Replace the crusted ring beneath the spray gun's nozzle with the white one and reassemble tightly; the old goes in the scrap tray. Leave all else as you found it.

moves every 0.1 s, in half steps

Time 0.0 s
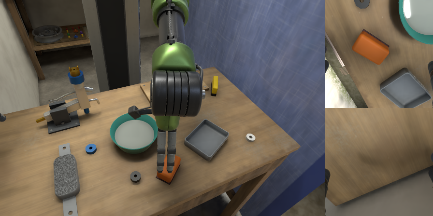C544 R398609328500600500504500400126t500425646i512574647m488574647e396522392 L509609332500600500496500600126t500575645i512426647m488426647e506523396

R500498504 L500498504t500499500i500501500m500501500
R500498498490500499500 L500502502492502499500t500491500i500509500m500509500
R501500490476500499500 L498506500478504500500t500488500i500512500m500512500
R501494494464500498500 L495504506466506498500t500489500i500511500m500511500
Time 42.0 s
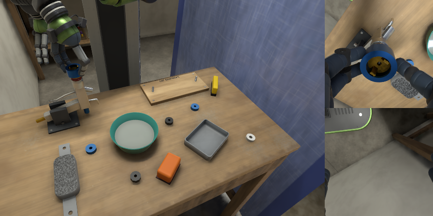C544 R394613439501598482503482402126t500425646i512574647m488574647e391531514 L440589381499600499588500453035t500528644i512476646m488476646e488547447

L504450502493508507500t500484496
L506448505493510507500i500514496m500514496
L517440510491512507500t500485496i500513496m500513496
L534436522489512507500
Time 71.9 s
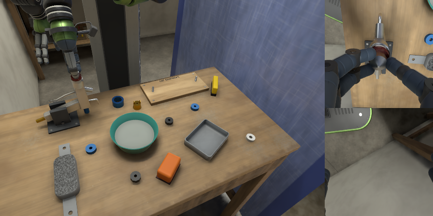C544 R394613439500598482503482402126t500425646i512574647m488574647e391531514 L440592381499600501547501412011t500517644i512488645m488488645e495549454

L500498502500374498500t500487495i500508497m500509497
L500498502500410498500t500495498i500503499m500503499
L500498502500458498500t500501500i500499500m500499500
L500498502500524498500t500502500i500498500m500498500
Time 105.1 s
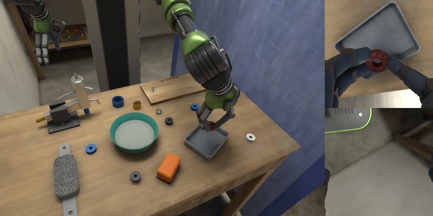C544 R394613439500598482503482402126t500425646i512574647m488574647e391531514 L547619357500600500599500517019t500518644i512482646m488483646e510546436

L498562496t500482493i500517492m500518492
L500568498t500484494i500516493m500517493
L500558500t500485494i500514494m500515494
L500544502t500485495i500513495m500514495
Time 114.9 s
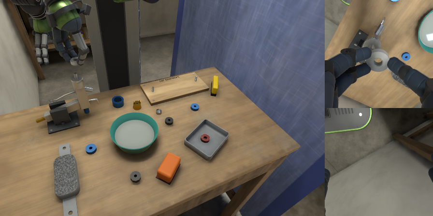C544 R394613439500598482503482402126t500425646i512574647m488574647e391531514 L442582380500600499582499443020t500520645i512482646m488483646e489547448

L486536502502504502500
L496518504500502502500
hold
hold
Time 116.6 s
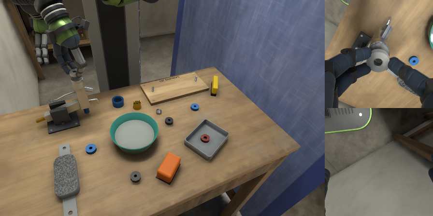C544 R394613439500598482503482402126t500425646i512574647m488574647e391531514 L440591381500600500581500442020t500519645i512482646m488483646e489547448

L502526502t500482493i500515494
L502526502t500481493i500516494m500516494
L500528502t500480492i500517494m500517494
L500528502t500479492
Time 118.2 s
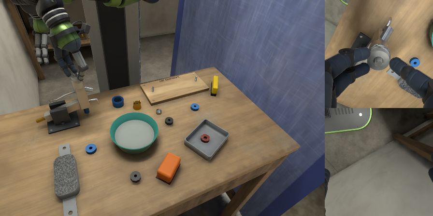C544 R394613439500598482503482402126t500425646i512574647m488574647e391531514 L440593381500600500581500441024t500522645i512481645m488481646e490548449

L502488500i500499500m500498500
Li500498501m500497501
Lt500501501
Li500498501
Lm500499500
Lm500499500
L502500502i500499500
hold
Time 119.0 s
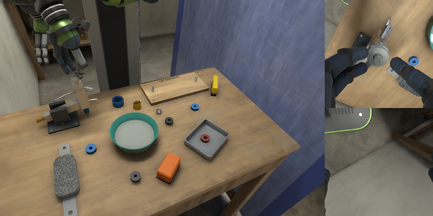C544 R394613439500598482503482402126t500425646i512574647m488574647e391531514 L441592381500600500581500441028t500523646i512478646m488478647e489547449

hold
L504476500t500502500i500498500m500498500
L508452501500498500500
L528426503498498502500i500498500m500498500
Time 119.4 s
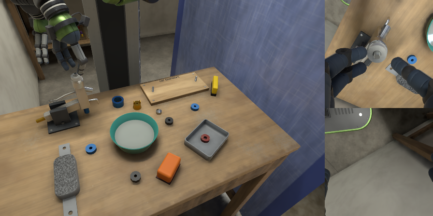C544 R394613439501598482503482402126t500425646i512574647m488574647e391531514 L441587381500600500581500442032t500525646i512476646m488476647e489547448

L549416507496498504500
L581424511493498505500
L607440514496494504500
L623460513498490500500
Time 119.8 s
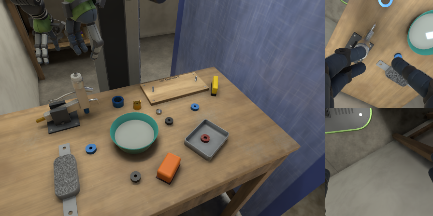C544 R394613439501598482503482402126t500425646i512574647m488574647e391531514 L455574382497600497583501444033t500525646i512475647m488476647e495549453

L629476514502486498500
L631492512504484496500
L629506512507482495500
L625526512505484494500
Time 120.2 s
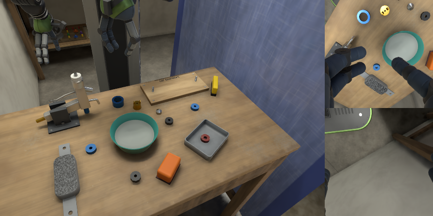C544 R394613439500598482503482402126t500425646i512574647m488574647e391531514 L478573384498600499588501452033t500525646i512475647m488476647e503550461

L617548513502486496500
L605572513500488498500
L589592512500488498500
L571608510500490498500
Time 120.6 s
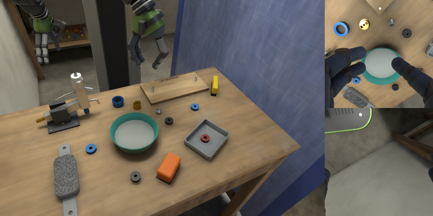C544 R394613439500598482503482402126t500425646i512574647m488574647e391531514 L494584386499600500591501458033t500525646i512475647m488476647e507549471

L554618506498490498500
L540624504498490500500
L528626503498488500500
L518624504500490500500
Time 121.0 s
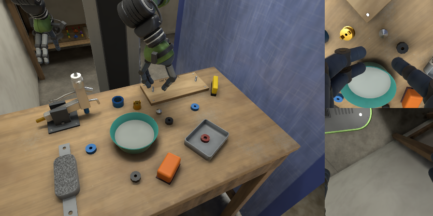C544 R394613439500598482503482402126t500425646i512574647m488574647e391531514 L503605387500600500593500464033t500525646i512475647m488476647e508548476

L512614503500490500500
L506592501
L504568500498494500500
L502540500
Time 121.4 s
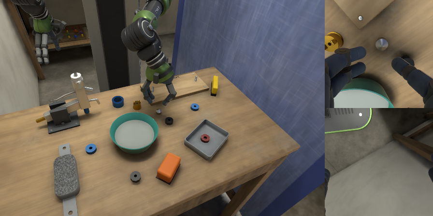C544 R394613439500598482503482402126t500425646i512574647m488574647e391531514 L504623387500600500595500469033t500525646i512475647m488476647e507549474

hold
hold
hold
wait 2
L508520503
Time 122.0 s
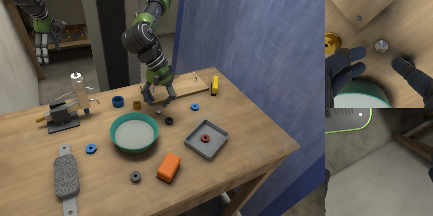C544 R394613439500598482503482402126t500425646i512574647m488574647e391531514 L504625387500600500595500469033t500525646i512475647m488476647e507549474

L513540505
L513552505
L508550505
L502540502
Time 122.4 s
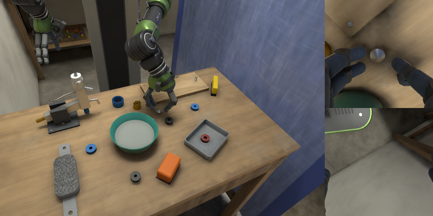C544 R394613439500598482503482402126t500425646i512574647m488574647e391531514 L506632387500600500595500469033t500525646i512475647m488476647e506549473

L500530502
hold
hold
hold
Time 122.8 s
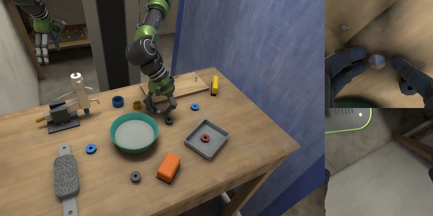C544 R394613439500598482503482402126t500425646i512574647m488574647e391531514 L506636387500600499595500469033t500525645i512475646m488476647e506549472

Lt500495500i500505500m500505500
hold
Lt500495500i500505500m500505500
Lt500495500i500505500m500505500
Lt500495500i500505500m500505500
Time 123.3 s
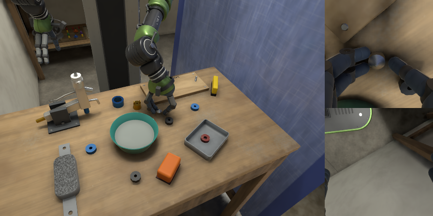C544 R394613439500598482503482402126t500425646i512574647m488574647e391531514 L506636387500600499595500469022t500521646i512481647m488481647e506549472

L500502502t500495500i500505500m500505500
Lt500495500i500505500m500505500
Lt500495500i500505500m500505500
Lt500498499i500501499m500501499
Lt500493497i500504498m500505498
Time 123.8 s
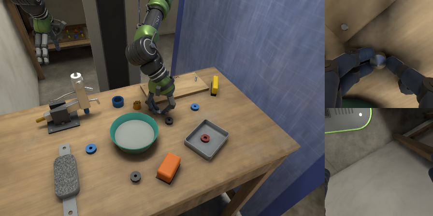C544 R394613439500598482503482402126t500425646i512574647m488574647e391531514 L506636387500600499595500469015t500517646i512486647m488486647e506549472

Lt500487494i500509496m500509496
Lt500485493i500511495m500511495
Li500511496m500511496
Lt500487495m500511496
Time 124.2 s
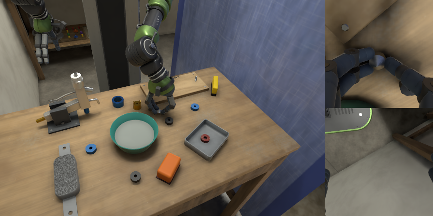C544 R394613439500598482503482402126t500425646i512574647m488574647e391531514 L506636388500600500595500469012t500515644i512486646m488487646e506549472

Li500511496
hold
hold
hold
L500478500
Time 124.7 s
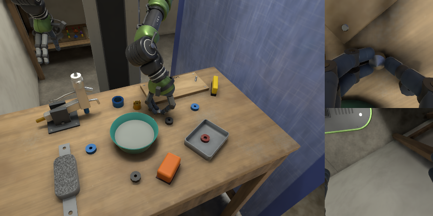C544 R394613439500598482503482402126t500425646i512574647m488574647e391531514 L506636388500600500595500469012t500515644i512486646m488487646e506549472

L500452500
L498420500500502500500
L498398500500506500500
L494382499500510500500
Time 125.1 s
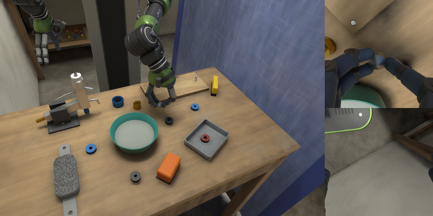C544 R394613439500598482503482402126t500425646i512574647m488574647e391531514 L506624387500600499595500468012t500515644i512486646m488487646e507549475

L490376499500510500500
L484372498502510500500
L476372497502510500500
L466376496502510500500
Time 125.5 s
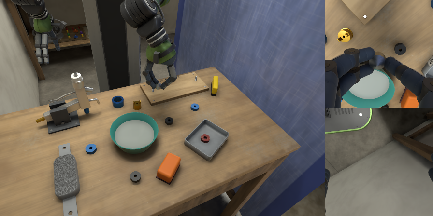C544 R394613439500598482503482402126t500425646i512574647m488574647e391531514 L504602387500600500593500462012t500515644i512486646m488487646e508548478

L456380497500510500500
L442386494500510500500
L428394492500510500500
L411412490502510500500
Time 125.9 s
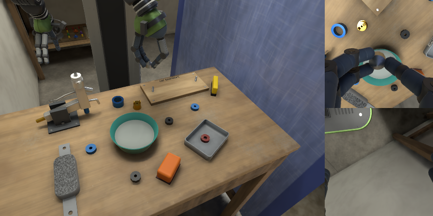C544 R394613439500598482503482402126t500425646i512574647m488574647e391531514 L496584386500600499590500457012t500515644i512486646m488487646e508549472

L396430491502510500500
L385454487498512502500
L379474489496514504500
L375492488496516504500
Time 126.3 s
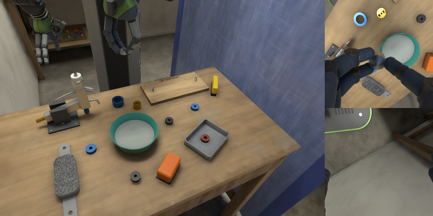C544 R394613439500598482503482402126t500425646i512574647m488574647e391531514 L478573384500600499587500451012t500515644i512486646m488487646e503550461

L375506488496516504500
L375518488498514504500
L379530489500510502500
L392546490504506500500
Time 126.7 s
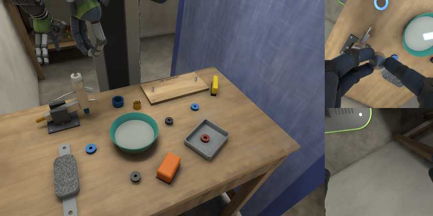C544 R394613439500598482503482402126t500425646i512574647m488574647e391531514 L453575382499600497582499443012t500515644i512486646m488487646e495549452

L413560490506502499500
L444562494506502499500
L470554497
L490534501
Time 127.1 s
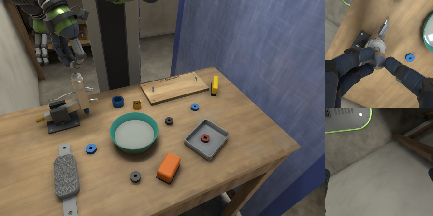C544 R394613439501598482503482402126t500425646i512574647m488574647e391531514 L441585380500600500581500442012t500515644i512486646m488487646e489547448

L500516502
hold
hold
hold
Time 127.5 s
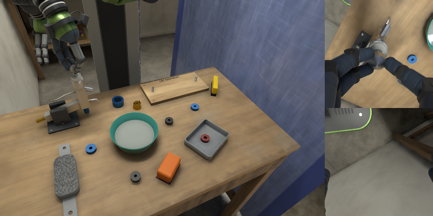C544 R394613439500598482503482402126t500425646i512574647m488574647e391531514 L441587381500600500581500442012t500515644i512486646m488487646e489547448

L502508500500492500500
L502514500500482500500
L502518502500478500500
L502516502498480500500t500488496i500512496
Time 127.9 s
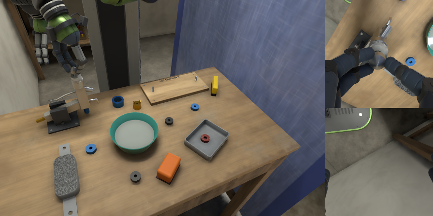C544 R394613439500598482503482402126t500425646i512574647m488574647e391531514 L441589380500600500586500448012t500515644i512486646m488487646e488547447

L502516502
L502514502500494500500
hold
hold
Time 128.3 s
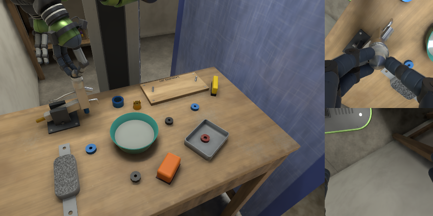C544 R394613439500598482503482402126t500425646i512574647m488574647e391531514 L441592381500600500588500453012t500516645i512487646m488487646e488547447

hold
L502504500500544500500
L502504500500588500500
L502504502500620500500
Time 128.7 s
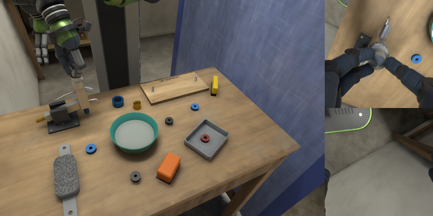C544 R394613439501598482503482402126t500425646i512574647m488574647e391531514 L441592380499600500570501429012t500516645i512487646m488487646e490548449

L502502502500630500500
L502502502498632500500
L504502502498634500500
L504502502498634500500
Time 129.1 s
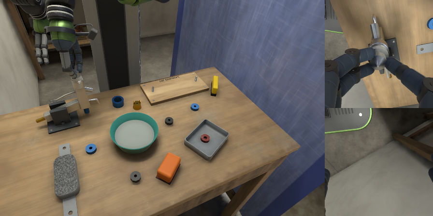C544 R394613439501598482503482402126t500425646i512574647m488574647e391531514 L440592381500600501509501400012t500516645i512487646m488488646e499549457

L504502502498626502500t500490496i500508497m500508497
L502500502498590502500t500496499i500503499m500502499
L502500502498540502500t500501500i500499500m500499500
L502500502498474500500t500502500i500497500m500497500
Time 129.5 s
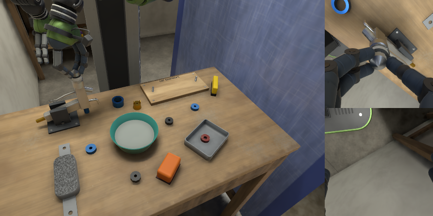C544 R394613439500598482503482402126t500425646i512574647m488574647e391531514 L440592381500600500455500411014t500518646i512486646m488487646e503550461

L502500502500420500500t500503500i500497500m500496500
L500500502500386500500t500503499i500495500m500495500
L500498500498372500500t500504499i500494500m500493500
L498498498498368500500t500504500
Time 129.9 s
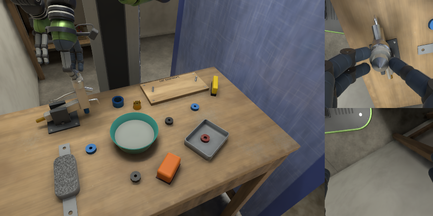C544 R394613439500598482503482402126t500425646i512574647m488574647e391531514 L441592381500600501519501402025t500523645i512481646m488481646e500549458

L498496498498366500500t500497501i500504501m500503501
L498498498498368500500t500496501i500504501m500503501
L500498500498376498500t500495500i500505500m500504500
L500498500500412498500i500501500m500501500
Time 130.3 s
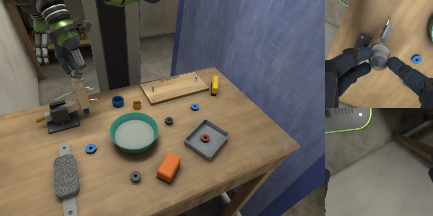C544 R394613439500598482503482402126t500425646i512574647m488574647e391531514 L440592381500600500582500443019t500520646i512484647m488483647e490548450

Lt500495499i500504499m500504499
Lt500490496i500508497m500507497
Lt500486494i500511496m500511496
L502498502500500500500i500510496
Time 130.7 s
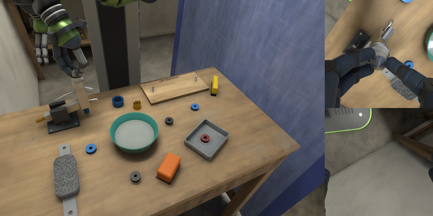C544 R394613439500598482503482402126t500425646i512574647m488574647e391531514 L440592381500600500588500453012t500517645i512487646m488487645e488547447

L500498502500508500500t500486495i500511496
L500498502500544500500m500508498
L500498504500586502500
L500498504500616502500
